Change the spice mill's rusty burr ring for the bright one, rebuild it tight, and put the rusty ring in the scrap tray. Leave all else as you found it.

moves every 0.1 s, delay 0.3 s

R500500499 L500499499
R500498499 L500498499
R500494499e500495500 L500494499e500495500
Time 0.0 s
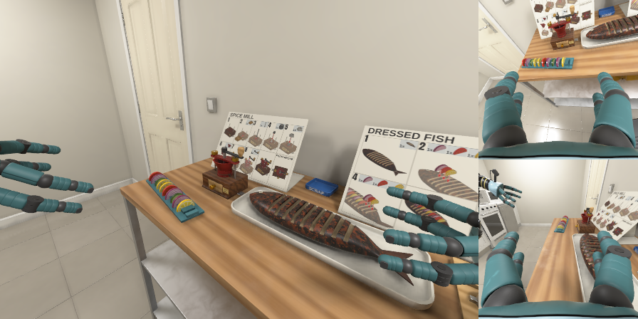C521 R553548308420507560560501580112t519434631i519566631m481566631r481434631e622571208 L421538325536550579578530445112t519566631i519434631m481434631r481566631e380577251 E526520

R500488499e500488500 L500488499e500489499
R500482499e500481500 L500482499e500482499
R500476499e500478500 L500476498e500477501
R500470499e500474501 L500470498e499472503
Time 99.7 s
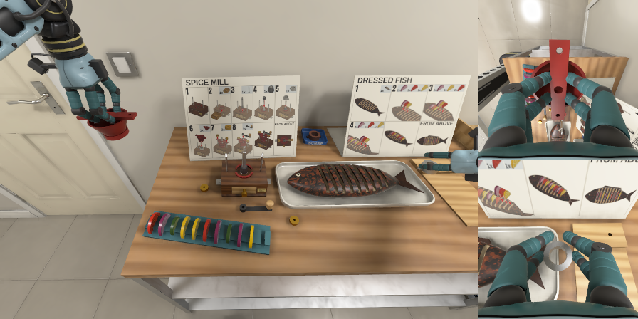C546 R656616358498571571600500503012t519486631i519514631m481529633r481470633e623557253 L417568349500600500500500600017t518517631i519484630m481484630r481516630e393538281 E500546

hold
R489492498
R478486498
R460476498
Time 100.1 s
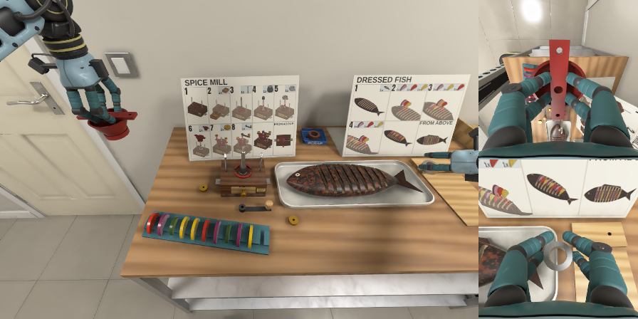C546 R655617358498571571600500503012t519486631i519514631m481529633r481470633e622557253 L417568349500600500500500600017t518517631i519484630m481484630r481516630e392538281 E500546

R445468498
R435461498
R430458498
R429458499500499500500
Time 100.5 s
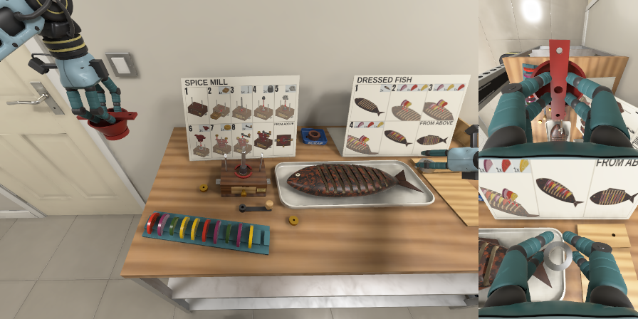C546 R649613358498571571600500503012t519486631i519514631m481529633r481470633e624556248 L417568349500600500500500600017t518517631i519484630m481484630r481516630e393538281 E500546

R429459499
R428462498
R428466498
R429474498
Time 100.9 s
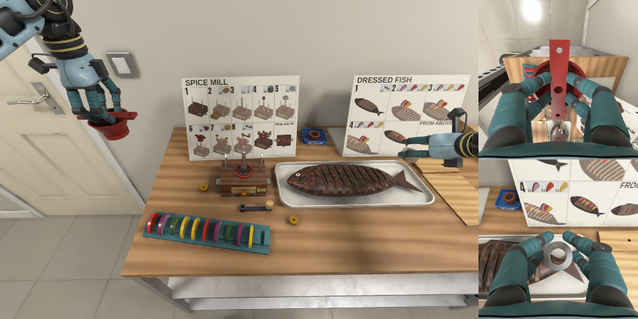C546 R627600358499571571600499503012t519486631i519514631m481529633r481470633e625556242 L417568350500600500500500600017t518517631i519484630m481484630r481516630e393538281 E500546

R430481498500499500500
R431489498e493486527
R431494498e491484531
R431497498e487481536
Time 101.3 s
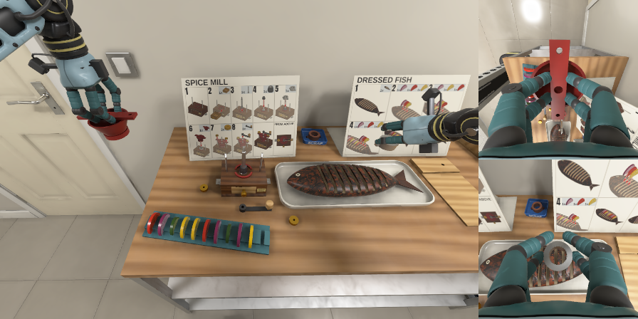C546 R602588358499571571600499503012t519486631i519514631m481529633r481470633e625554245 L417568350500600500500500600017t518517631i519484630m481484630r481516630e393538281 E500546

R431499497e484482539
R431500497e480480541
R431500497
R431500498
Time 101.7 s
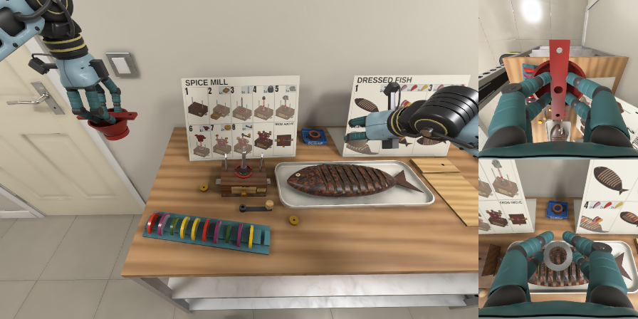C546 R578586358499571571600499503012t519486631i519514631m481529633r481470633e622549254 L417568349500600500500500600017t518517631i519484630m481484630r481516630e393538281 E500546

R431500498
R431499498
R431500497e456486543
R431499497e450487541
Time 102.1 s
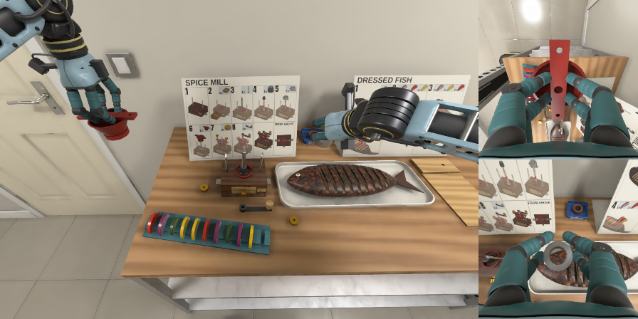C546 R555586357499571571600499503012t519486631i519514631m481529633r481470633e614542269 L417568349500600500500500600017t518517631i519484630m481484630r481516630e393538281 E500546

R431500497e448489537 Lt501466481i500547456
R432499497e444493534
R435499497e444497529
R445500497e451497521
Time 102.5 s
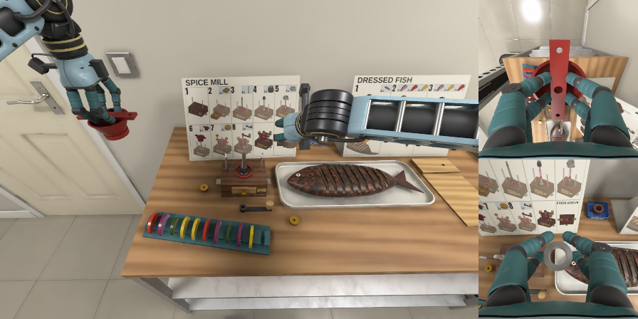C546 R528587357499571571600499503012t519486631i519514631m481529633r481470633e595536287 L417568349500600500500500600017t518517631i519484630m481484630r481516630e393538281 E500546

R458499497e462499514
R476499498
hold
hold
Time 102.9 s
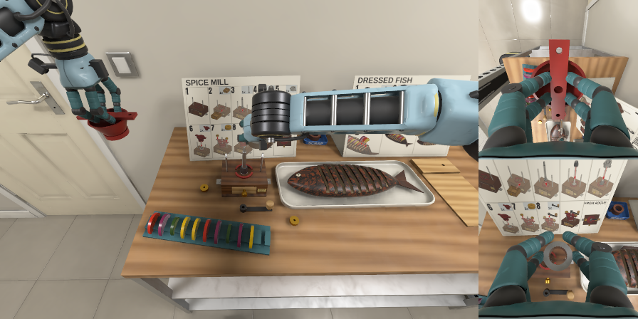C546 R506587357499571571600499503012t519486631i519514631m481529633r481470633e578535295 L417568349500600500500500600017t518517631i519484630m481484630r481516630e393538280 E500546

hold
hold
hold
hold
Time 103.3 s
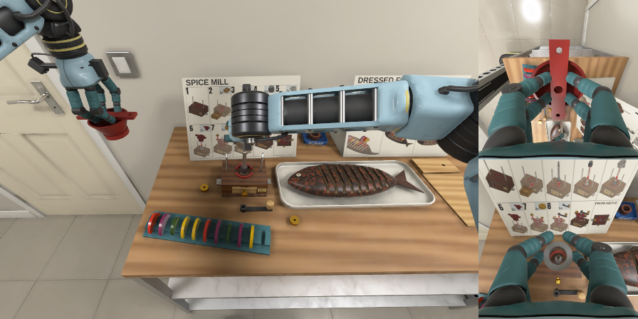C546 R502587357498571571600499503012t519486631i519514631m481529633r481470633e575535296 L417568349500600500500500600017t518517631i519484630m481484630r481516630e393538281 E500546

R501499498
R502499498
R503499498
R503499498
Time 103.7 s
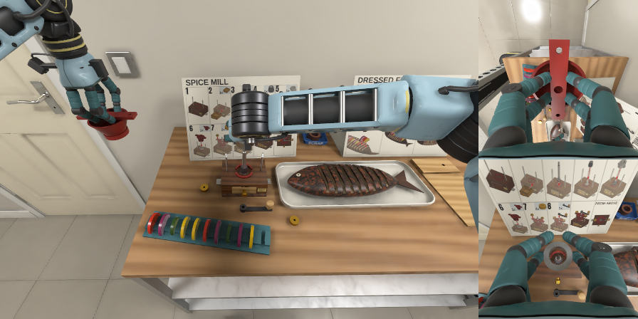C546 R501587357498571571600499504012t519486631i519514631m481529633r481470633e575535296 L417568349500600500500500600017t518517631i519484630m481484630r481516630e393538280 E500546

hold
hold
R502510498
R502522498
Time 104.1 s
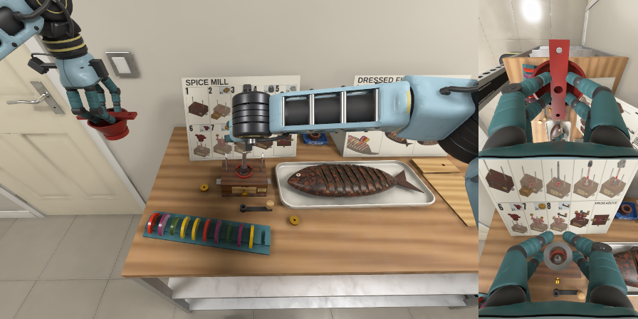C546 R502587357498571571600499504012t519486631i519514631m481529633r481470633e576535296 L417568349500600500500500600017t518517631i519484630m481484630r481516630e393538281 E500546

R502535498
R501541498500500500500
R501544498
R501542498
R502534498
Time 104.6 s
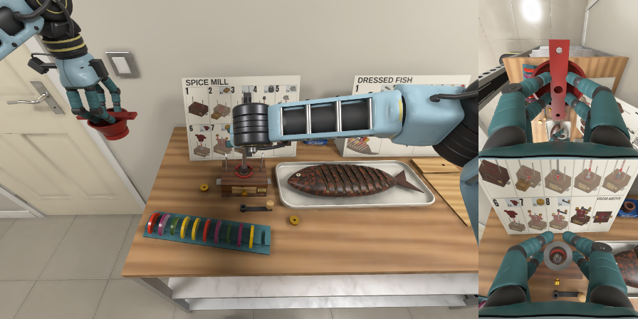C546 R502593357498571571600499503012t519486631i519514631m481529633r481470633e575538297 L417568349500600500500500600017t518517631i519484630m481484630r481516630e393538281 E500546

R501526498
R501521498
R501518498
R502511498
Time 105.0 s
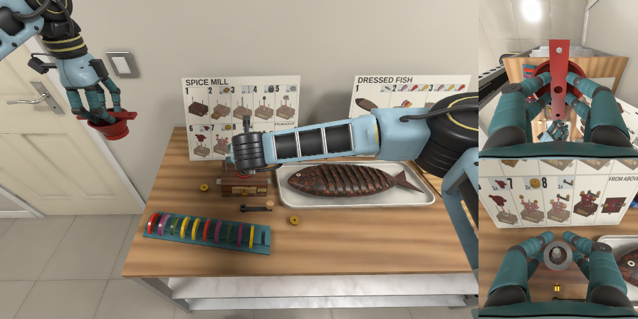C546 R502609357498571571600499503012t519486631i519514631m481529633r481470633e573546299 L417568349500600500500500600017t518517631i519484630m481484630r481516630e393538280 E500546

hold
R501500498
hold
hold
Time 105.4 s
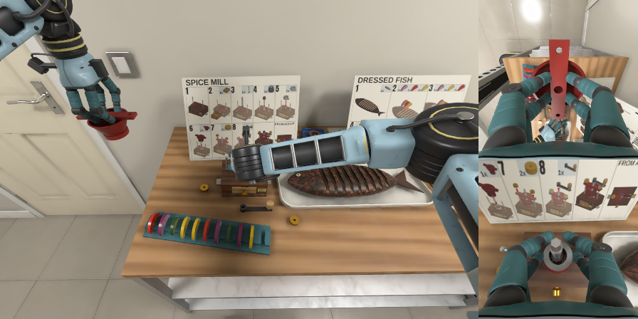C546 R502615356498571571600499503012t519486631i519514631m481529633r481470633e573549300 L417568349500600500500500600017t518517631i519484630m481484630r481516630e393538280 E500546

R501503499
R500506498
R500509498
R500508498
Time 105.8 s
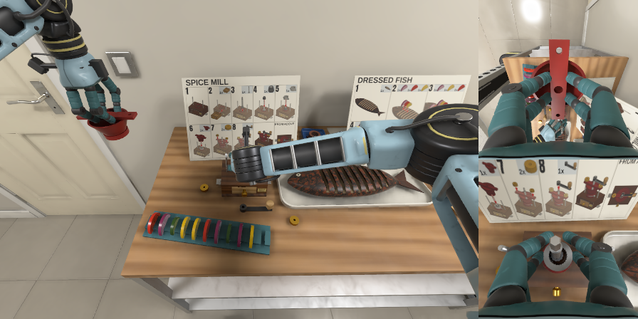C546 R502615356498571571600499503012t519486631i519514631m481529633r481470633e573549300 L417568349500600500500500600017t518517631i519484630m481484630r481516630e393538281 E500546

R501507498
R501506498499500500500
hold
hold
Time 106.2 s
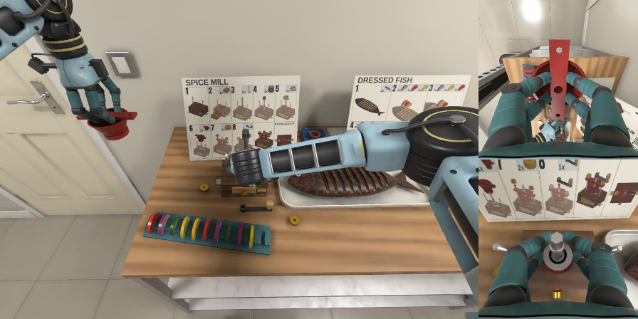C546 R502617357498570571600499503012t519486631i519514631m481529633r481470633e572550300 L417568349500600500500500600017t518517631i519484630m481484630r481517630e393538281 E500546

hold
hold
R501502498e499498500
R501500498
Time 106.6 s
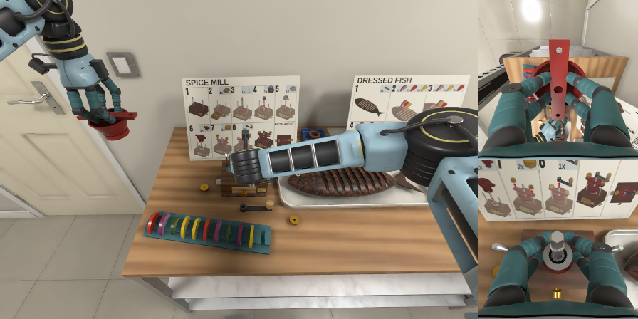C546 R502618357499571571600498503012t519486631i519514631m481529633r481470633e572550301 L417568350500600500500500600017t518517631i519484630m481484630r481516630e393538281 E500546

R501499498
hold
R501500498
hold
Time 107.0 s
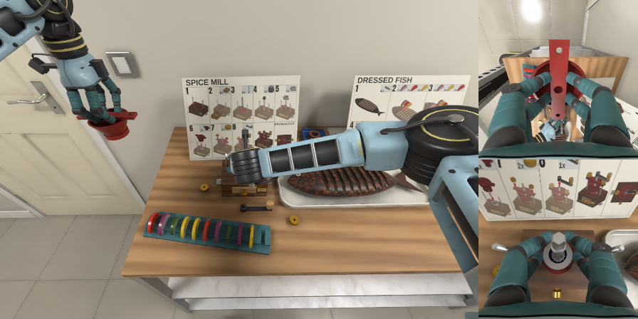C546 R502617357499571570600498504012t519486631i519514631m481529633r481470633e572549301 L417568350500600500500500600017t518517631i519484630m481484630r481516630e394538281 E500546

hold
R501501499
R501501498
hold
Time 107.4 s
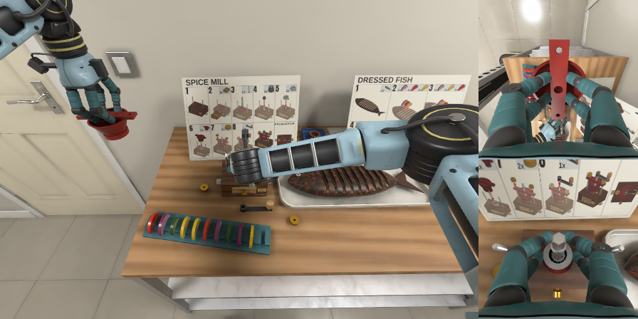C546 R502617356499571570600499503012t519486631i519514631m481529633r481470633e571549300 L417568349500600500500500600017t518517631i519484630m481484630r481517630e393538281 E500546

hold
R501502498
R501503498
hold
R501504498
R501505498
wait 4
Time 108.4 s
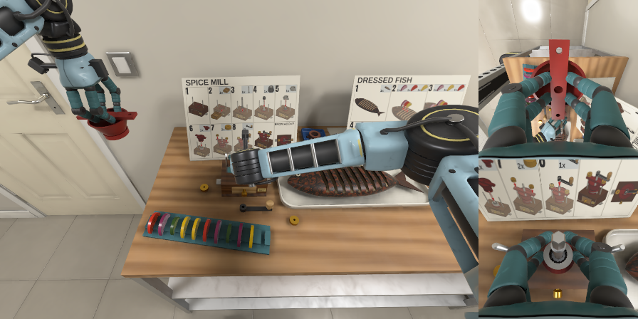C546 R502618357498571571600499503012t519486631i519514631m481529633r481470633e571550301 L417568350500600500500500600017t518517631i519484630m481484630r481517630e393538281 E500546

hold
R501502498
R501500498
R501499497
hold
R501500497
R501501497
R501502497
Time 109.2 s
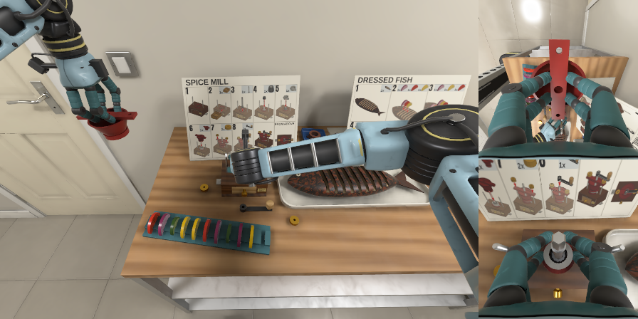C546 R502617356498571570600499503012t519486631i519514631m481529633r481470633e572549300 L417568349500600500500500600017t518517631i519484630m481484630r481517630e393538280 E500546

hold
R501503497
R501504497
hold
R501505497
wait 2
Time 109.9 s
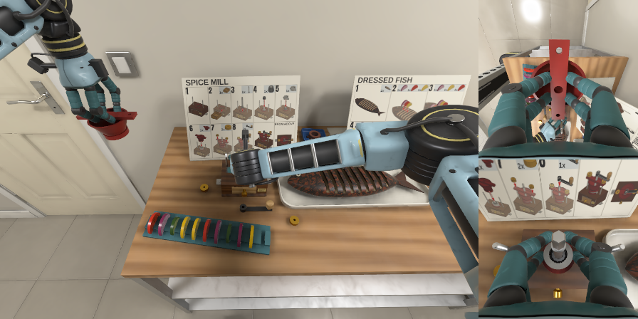C546 R502618356498571571600499503012t519486631i519514631m481529633r481470633e572550300 L417568349500600500500500600017t518517631i519484630m481484630r481517630e393538281 E500546

Li500547457r500452456
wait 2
Rm500505500r500495500
Rm500508500r500492500
Rm500510500r500490500
Rm500510500r500488500
Rr500487500
R501504498m500505500r500487500
R501501500m500496500r500496501
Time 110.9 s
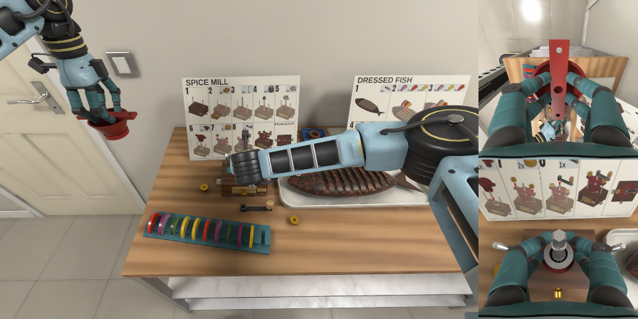C546 R502618356498571571600499503012t519486631i519514631m481533633r481469633e572550301 L417568349500600500500500600017t518517631i519484630m481484630r481516630e393538281 E500546

Rm500494499r500505500
Rr500508499
Rm500492498r500508499
Rm500491497r500507498
